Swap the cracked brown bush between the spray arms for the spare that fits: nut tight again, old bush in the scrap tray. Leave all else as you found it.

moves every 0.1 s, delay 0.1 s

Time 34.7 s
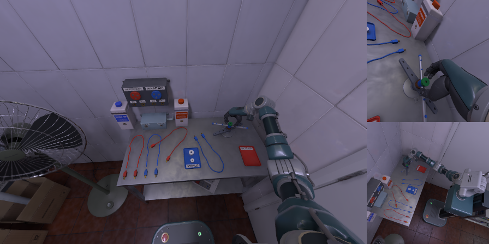C547 R574644380500600500438500578038t516520625i524573626m507572625r490541559l478540554e586608282

R498499499500558500500l501499504
R498499499500558499500r500500502l501499504e479523488
R498499499500559499500r500500502
R498499500500560499500r500500502
R498499500500560499500r500500502
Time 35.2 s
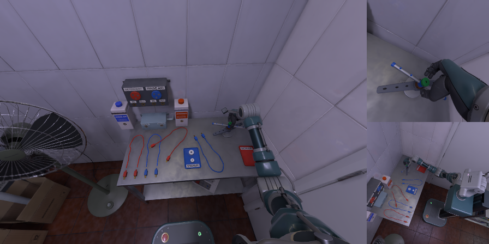C547 R575643380500600500536500593038t515520625i524573626m507573625r490540564l479539559e575620278

R498499500500559499500r500500502
R498499499500559499500
R498499499499559499500
R497499499499558499500
R496498499499542499500
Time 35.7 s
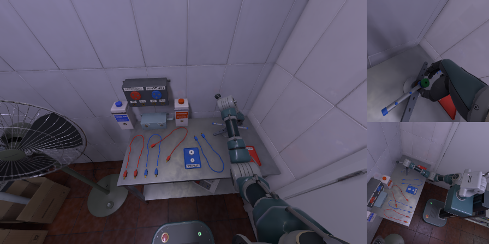C547 R575643380500600501599500517038t515520625i524573626m507573625r490540566l479539559e553615293

R496498499499520499500
hold
R499499498499501500500
Rt500502500i500498500m500499500
Rt500506500i500494500m500495500
